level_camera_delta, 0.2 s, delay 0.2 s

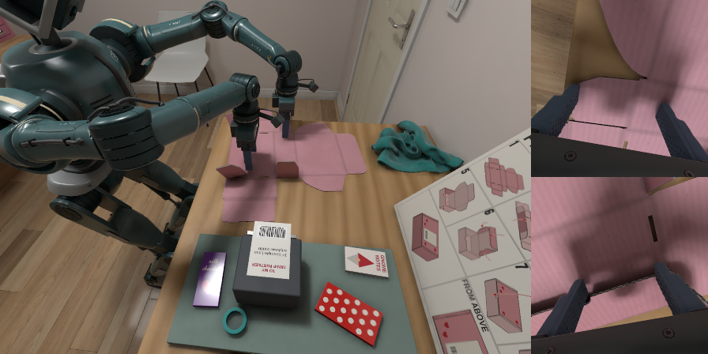R -52 505 540, 2 100 -8, -9 -8 -99, 76. L 57 522 710, -1 100 -3, -4 -3 -100, 88. Base. Camera 539, -1 74 67, 100 2 0

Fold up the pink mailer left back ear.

R506502502502501500499 L499510493504494499500 B500500500
